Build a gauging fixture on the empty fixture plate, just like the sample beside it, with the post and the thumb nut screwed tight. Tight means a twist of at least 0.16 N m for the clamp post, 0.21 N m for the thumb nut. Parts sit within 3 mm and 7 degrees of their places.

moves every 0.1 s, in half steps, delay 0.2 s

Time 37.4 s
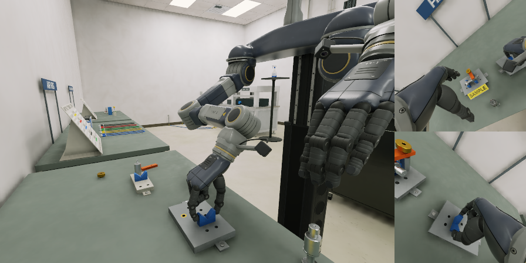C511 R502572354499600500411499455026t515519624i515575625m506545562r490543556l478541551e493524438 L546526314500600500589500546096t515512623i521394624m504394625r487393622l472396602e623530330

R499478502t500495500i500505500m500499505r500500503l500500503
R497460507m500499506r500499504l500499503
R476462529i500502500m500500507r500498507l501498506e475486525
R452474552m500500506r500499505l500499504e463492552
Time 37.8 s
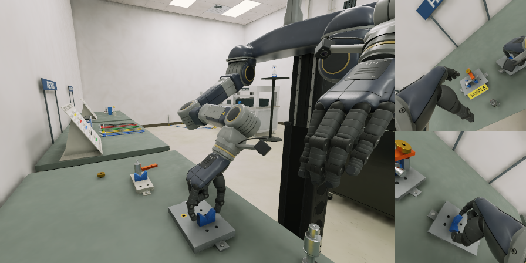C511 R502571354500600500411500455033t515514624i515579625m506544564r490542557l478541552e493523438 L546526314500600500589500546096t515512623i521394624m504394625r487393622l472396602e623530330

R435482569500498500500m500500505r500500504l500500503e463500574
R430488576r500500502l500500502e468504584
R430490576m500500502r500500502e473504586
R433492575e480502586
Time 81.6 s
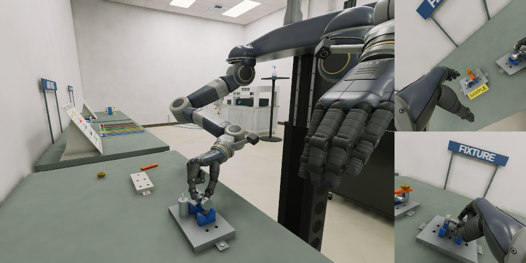C511 R499566362482580443421454459012t514528624i515564625m506545563r490543555l478542551e482521463 L546526314500600500589500546096t515512623i521394624m504394625r487393622l472396602e623530330

R503498503501500503500
R504500501505502504500
R504502501507504505500
R502504501
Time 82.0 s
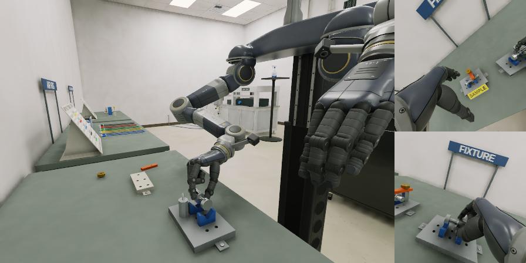C511 R499566362481580444422453459012t514528624i515564625m506545563r490543555l478542551e482521462 L546526315500600500589500546096t515512623i521394624m504394625r487393622l472396602e623530330

R501506503
R501506503t502517495i502486496
R501506503
R501506503
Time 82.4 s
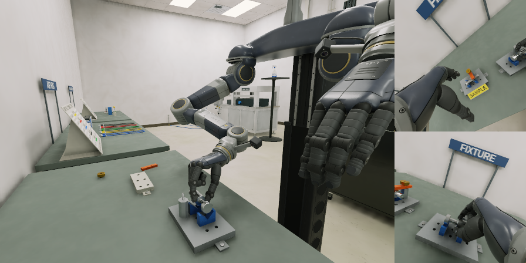C511 R499567362479582446422453459012t514528624i515564625m506545563r490543555l478542551e483522460 L546526314500600500589500546096t515512623i521394624m504394625r487393622l472396602e623530330

R501504503
R500504504
R500504504
hold
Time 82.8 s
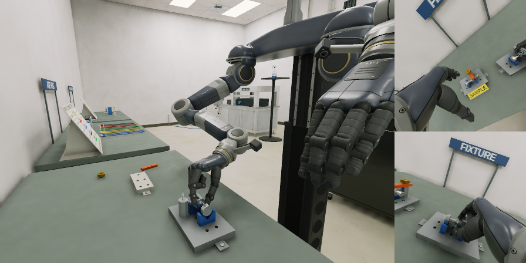C511 R499569362479582446422453459012t515528624i515565625m506545563r490543555l478542551e483523460 L546526314500600500589500546096t515512623i521394624m504394625r487393622l472396602e623530330

hold
R501498503
hold
R501500503t501508498i501493498
Rt501500500i500499500
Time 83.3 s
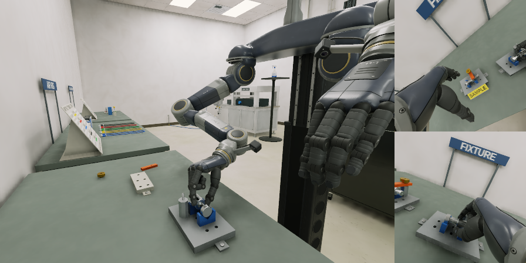C511 R499570362479582446422453459011t515529624i515565625m506545563r490543555l478542551e483523461 L546526314500600500589500546096t515512623i521394624m504394625r487393622l472396602e623530330

Rt500498500i500501500
Rt500497500i500502500
Rt500497500i500503500
Rt500496500i500504500m500499503r500499502l500499501
R507488505m500499507r500496504l501498505
R514468509m500498507r500499505l500499504e493488495
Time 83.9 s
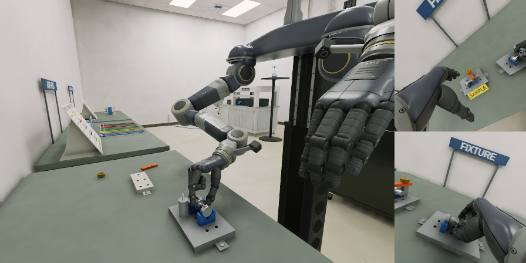C511 R499570362479581446422453459016t515525624i515568625m506545563r490543555l478542551e483523461 L546526314500600500589500546096t515512623i521394624m504394625r487393622l472396602e623530330

R518458513m500500506r500499503l501498504e491484495
R519460512m500500502r500501504l500499504
R514472508m500500502l501499504
Rm500500502r500501503l500500503
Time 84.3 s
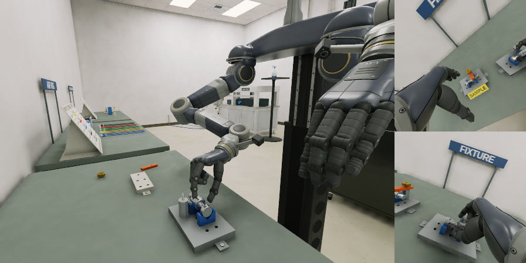C511 R501566363479581446422453459020t515523624i515571625m506543570r490541560l478540555e482521460 L546526315500600500589500546096t515512623i521394624m504394625r487393622l472396602e623530330

Rm500500502r500500502
Rm500501502
Rr500499501
R500498504t500499500i500502500
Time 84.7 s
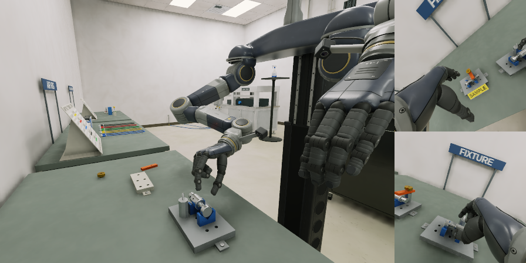C511 R503561364479582446422453459020t515522624i515572625m506543573r490542564l478539559e482521460 L546526314500600500589500546096t515512623i521394624m504394625r487393622l472396602e623530330

Rt500492502i501510502m499501510
Rt500480502i503521502m498514535
Rt501472499i506527499m498541547r500500501
Rt501475497i506521497m500553537
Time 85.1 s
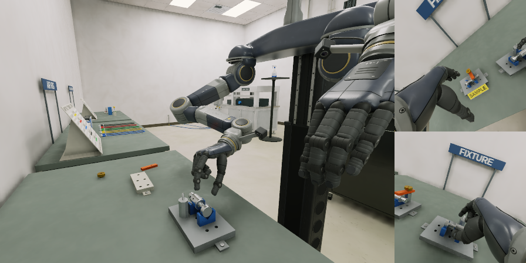C511 R503561364479582446422453459029t514517626i515579627m506544581r490541565l478539559e482521460 L546526315500600500589500546096t515512623i521394624m504394625r487393622l472396602e623530330

Ri506512497m502546515
Rt500493498m502525501
Rm501511499
hold
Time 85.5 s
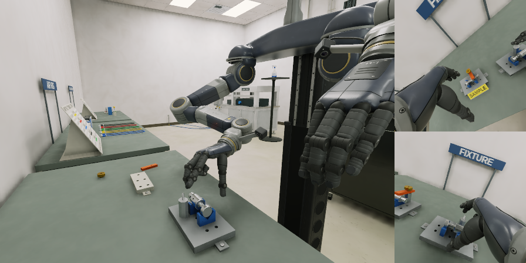C511 R503561364479582446422453459096t515489623i523604625m506600626r490541566l478539559e482521460 L546526314500600500589500546096t515512623i521394624m504394625r487393622l472396602e623530330

Ri500503499
hold
hold
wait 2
R488500519501508496500t500511502i500494501m500494500
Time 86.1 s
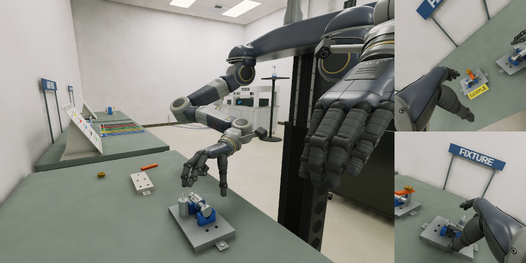C511 R503561364479582446422453459096t515488623i524605625m506607625r490541566l478539559e482521460 L546526314500600500589500546096t515512623i521394624m504394625r487393622l472396602e623530330

R474500539503518493500t500517502i500488501m500488500
R463500558506526490500t500515501i500490500m500488500e497506535
R454502570508532486500t500510500i500494499m500488500e494502543
R448502579508534486500t500510499i500492499m500488500e497504552
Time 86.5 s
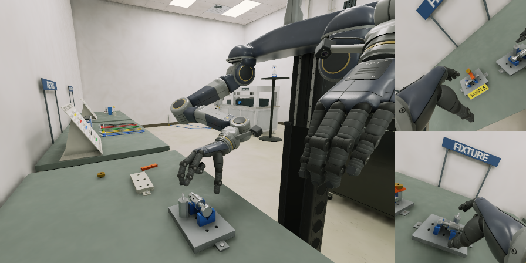C511 R499561370477583449417457466080t515501625i523594627m506598625r490541566l478539559e482522463 L546526314500600500589500546096t515512623i521394624m504394625r487393622l472396602e623530330

R445502582508534486500t500513500i500490500m500488500e499504559
R445502582508534486500t500512500i500490500m500488500e501502558
R446504580509534486500t500510500i500489500m500488500e502500556
R446504578509534486500t500508500i500489500m500488500e505500553
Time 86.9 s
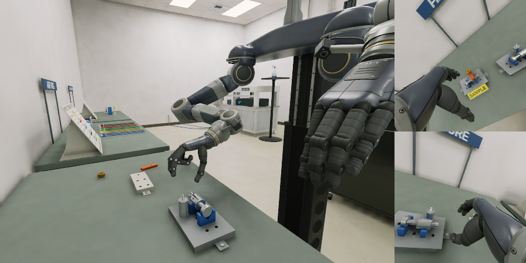C511 R487562387476588460406468486053t515515625i523584626m506582625r490541566l478539559e481523474 L546526315500600500589500546096t515512623i521394624m504394625r487393622l472396602e623530330

R447504576508534486500t500502500i500490500m500495500e509502550
R451504573508534486500t500503500m500496500e509502544
R451504571509534486500t500503499i500498499m500498499e509500538
R452504569509534486500t500509498i500497499m500495499r500500498l501500498e511500534
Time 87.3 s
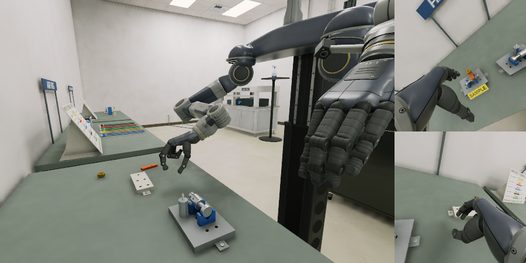C511 R475563405477593472403479510033t515523625i523571626m506571625r490541566l478539559e483523487 L546526315500600500589500546096t515512623i521394624m504394625r487393622l472396602e623530330

R453504568508534486500t500501500i500499500m500499500r500499500l501500500e510502530
R453504566508534486500m500501501e510502525
R454504564509534486500r500500501l500500501e507500520
R455506566509534486500m500501500e508500518
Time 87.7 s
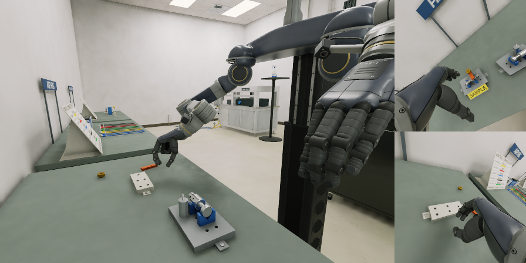C511 R465565420482597483407488534025t515527624i523568625m506567625r490540566l479539559e485523495 L546526315500600500589500546096t515512623i521394624m504394625r487393622l472396602e623531330

R453506568508534486500t500499500e507498520
R450506569508534486500e505496519
R449508572508534486500e502496516
R453516566508532486500e501498509
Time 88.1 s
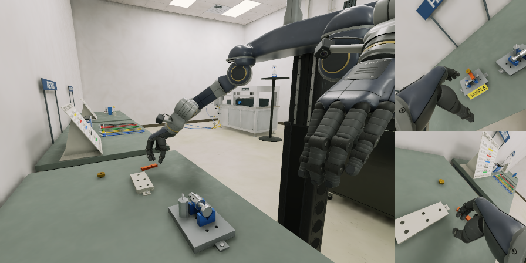C511 R456566433489599492416495554028t515525624i523569625m506569625r490540566l479539559e487523500 L546526315500600500589500546096t515512623i521394624m504394625r487393622l472396602e623530330

R461522558507528488500e501500503
R474528539505518493500e504502501
R488532521
R496520509
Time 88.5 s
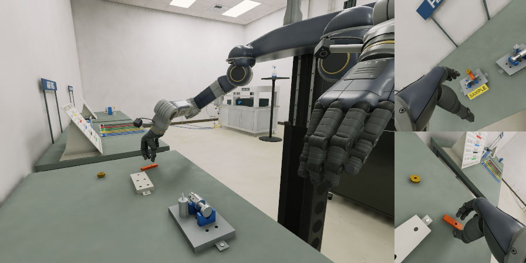C511 R445570449500600500432500574029t515525624i523569625m506569625r490540566l479539559e488523503 L546526315500600500589500546096t515512623i521394624m504394625r487393622l472396602e623530330

R501506503
hold
hold
hold
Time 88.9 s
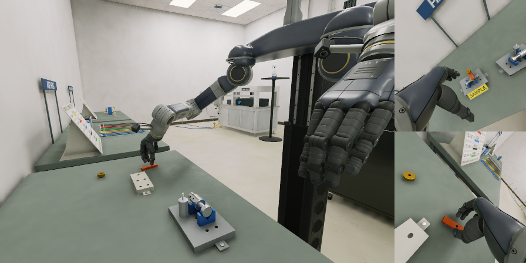C511 R444574450500600500433500574029t515525624i523569625m506569625r490540566l479539559e489524504 L546526315500600500589500546096t515512623i521394624m504394625r487393622l472396602e623530330

hold
hold
R503498499
hold
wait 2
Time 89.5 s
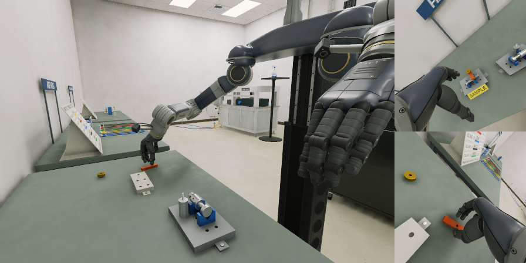C511 R444574450500600500433500574029t515525624i523569625m506569625r490540566l479539559e489524503 L546526315500600500589500546096t515512623i521394624m504394625r487393622l472396602e623530330

R499510502
R500520500500502500500
R500522500
R500518500
R502510501
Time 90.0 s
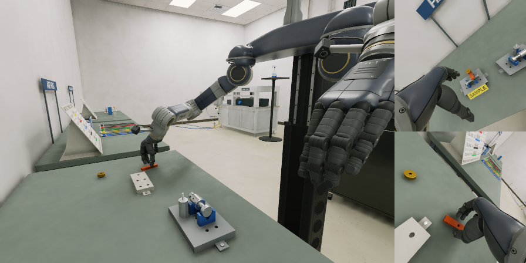C511 R444577450500600500434500575029t515525624i523569625m506569625r490540566l479539559e489525503 L546526315500600500589500546096t515512623i521394624m504394625r487393622l472396602e623530330

hold
hold
Rt500505500i500495500m500495500
hold
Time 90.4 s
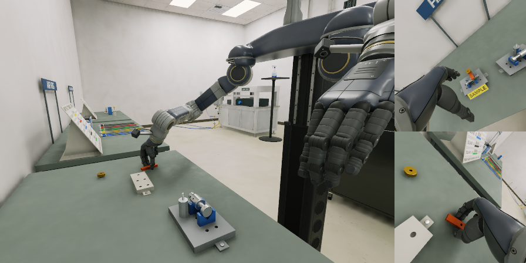C511 R444579450500600500434500575029t515525624i523569625m506569625r490540566l479539559e490526502 L546526315500600500589500546096t515512623i521394624m504394625r487393622l472396602e623530330

Rt500505500i500495500m500495500
Rt500504500i500495500m500495500
Rt500504500i500495500m500495500
Rt500504500i500494500m500495500
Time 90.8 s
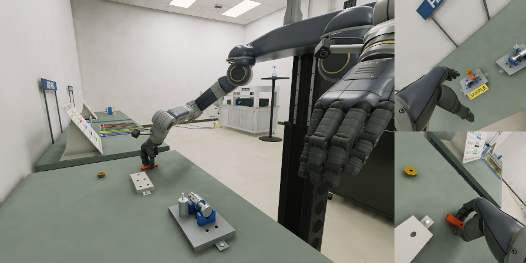C511 R444579449500600500434500575018t515530624i524563626m506563625r490540566l479539559e490526502 L546526315500600500589500546096t515512623i521394624m504394625r487393622l472396602e623530330

Rt500503499i500498499m500499499
Rt500507497i499497498m500498498r500500498l500500499
Rt501512496i499496498m500496497r500500497l500500497
Rl501500497
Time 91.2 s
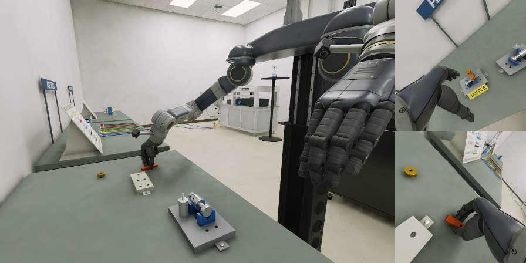C511 R444579450500600500434500575015t515530625i524560626m506561626r490540566l479539559e490526502 L546526315500600500589500546096t515512623i521394624m504394625r487393622l472396602e623530330

R501494503i499495498r500500497
R501490503500498500500r500500497l501501498
R502480501500490500500l500500498
R503472499500482500500r500500497l500500498
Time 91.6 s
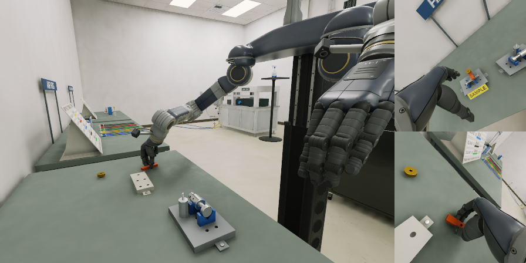C511 R444578450500600500434500575014t515532624i523560625m507561625r491540562l479539556e490526502 L546526315500600500589500546096t515512623i521394624m504394625r487393622l472396602e623530330

R504466495500474500500l500500498e492474521
R508462490500466500500r499500497l500501498
R512464485500462500500
R516470476500462500500
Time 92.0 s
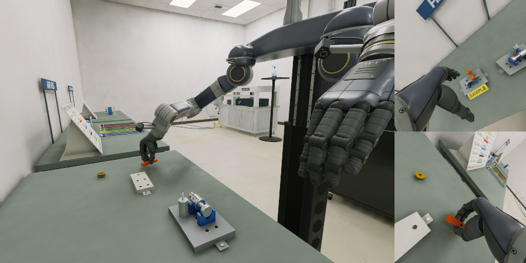C511 R444572448500600500422500563014t515532624i523560625m507561625r491540559l479540553e489523505 L546526315500600500589500546096t515512623i521394624m504394625r487393622l472396602e623530330

R519478467500464500500r500501499l500501499
R522484459500464500500e491484501
R524488455500462500500e488482498
R525488456498462499500r500501499l500501499e491486496
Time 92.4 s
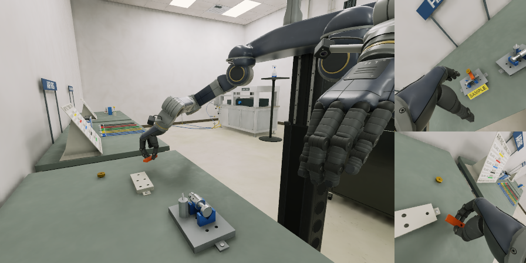C511 R448567442500600500408500538014t515532624i523560625m507561625r490541557l478541552e489519509 L546526315500600500589500546096t515512623i521394624m504394625r487393622l472396602e623530330

R527488457498464499500e491488496
R527490457500464500500
R525490456500462500500r500502499
R525490456498462499500
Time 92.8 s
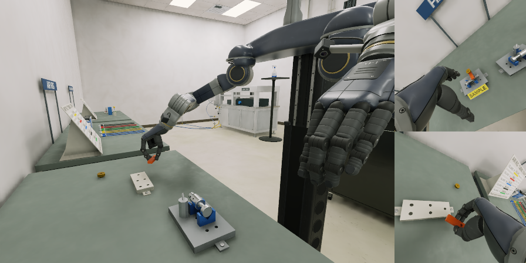C511 R453564432500600500401500510014t515532624i523560625m507561625r490542556l478542551e486515508 L546526315500600500589500546096t515512623i521394624m504394625r487393622l472396602e623530330

R525488456498464499500
R525488456500464500500e485484488
R526490454500464500500e484482485
R528490455498464499500e488486487
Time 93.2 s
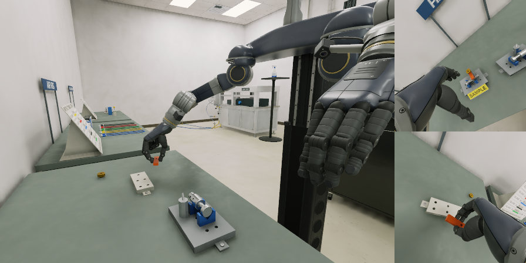C511 R458562422500600500402500482014t515532624i523560625m507561625r490543556l478542551e484513506 L546526315500600500589500546096t515512623i521394624m504394625r487393622l472396602e623530330

R527490457498462499500
R525490456500462500500
R525490458500464500500
R525490458498464499500
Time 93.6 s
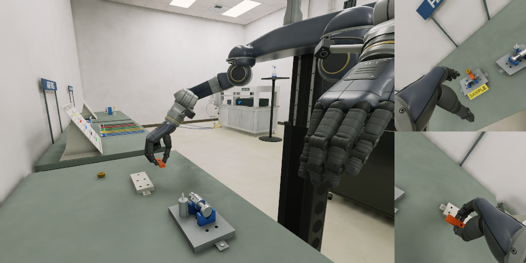C511 R464560412500600500411500454014t515532624i523560625m507561625r490543556l478542551e481510503 L546526315500600500589500546096t515512623i521394624m504394625r487393622l472396602e623530330

R524492460498464499500e489482485
R523492464499462502500e487476484
R520492465499462502500
R522494466498464499500
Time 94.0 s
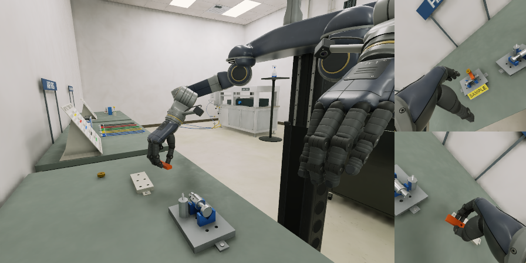C511 R469558402500600500427500431014t515532624i523560625m507561625r490543556l478542551e478507499 L546526315500600500589500546096t515512623i521394624m504394625r487393622l472396602e623530330

R522492466498464499500
R523492464498462499500
R520492465500464500500
R521492463500464500500
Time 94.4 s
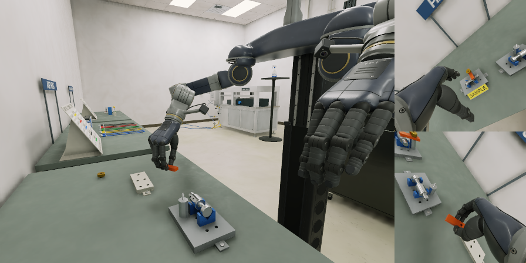C511 R474557394500600500450500413014t515532624i523560625m507561625r490543556l478542551e476503496 L546526315500600500589500546096t515512623i521394624m504394625r487393622l472396602e623530330

R523494464498462499500e490484470
R522494466498462499500e491484469
R522494466500464500500
R522492466500464500500
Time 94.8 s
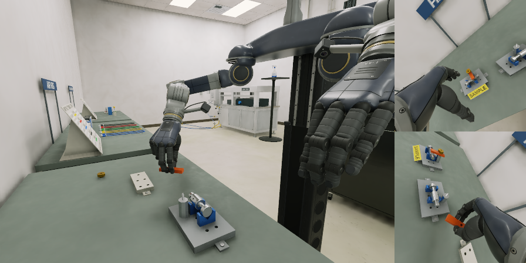C511 R478556385500600500477500403014t515532624i523560625m507561625r490543556l478542551e474500489 L546526315500600500589500546096t515512623i521394624m504394625r487393622l472396602e623530330

R522492466498462499500
R521494463498462499500
R521494463500464500500
R522494466499464502500
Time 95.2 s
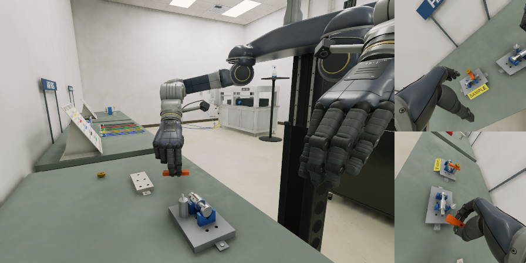C511 R483554377501600500505500400014t515532624i523560625m507561625r490543556l478542551e472499481 L546526315500600500589500546096t515512623i521394624m504394625r487393622l472396602e623530330

R522494466497462501500e502506449
R522496466498462499500
R520500471500464500500
R516506476500468500500
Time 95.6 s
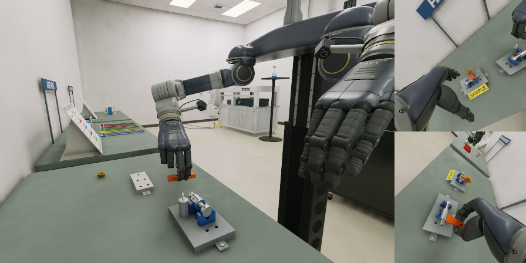C511 R487554369500600500530500405014t515532624i523560625m507561625r490543556l478542551e472500471 L546526315500600500589500546096t515512623i521394624m504394625r487393622l472396602e623531330

R511518483500480500500
R508526490499492502500
R505518498
hold
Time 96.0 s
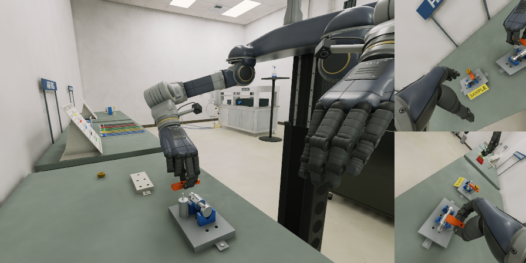C511 R490557363500600500551500414014t515532624i523560625m507561625r490543556l478542551e474503461 L546526314500600500589500546096t515512623i521394624m504394625r487393622l472396602e623530330

hold
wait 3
R499498504
hold
hold
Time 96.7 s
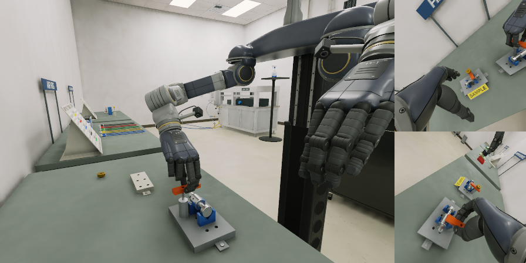C511 R491558362500600500551500414014t515532624i523560625m507561625r490543556l478542551e475504461 L546526314500600500589500546096t515512623i521394624m504394625r487393622l472396602e623530330

hold
R502500501501500498500
R504500501504498495500
R504504501
R502506501
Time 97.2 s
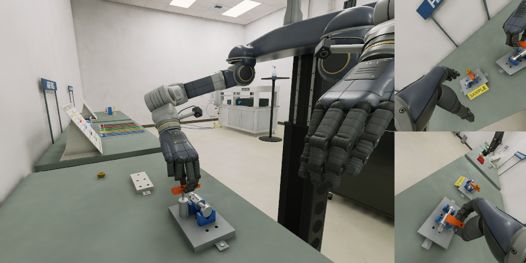C511 R490558362500600500551500414014t515532624i523560625m507561625r490543556l478542551e475505460 L546526315500600500589500546096t515512623i521394624m504394625r487393622l472396602e623531330

R501508503
R501508503500500500500e500498494
R499508502
R501508503
